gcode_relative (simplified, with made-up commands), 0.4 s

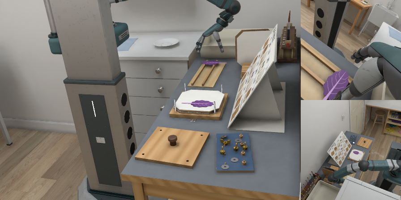R 284 -463 81, -29 -4 -96, -14 99 0, 96, tips 15 -12 123, 21 106 124, 4 107 125. Base. Camera -1465 -853 711, 82 36 -44, 34 -93 -12

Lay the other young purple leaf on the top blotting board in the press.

G91 G1 X-2.9 Y-0.3 Z-25.3
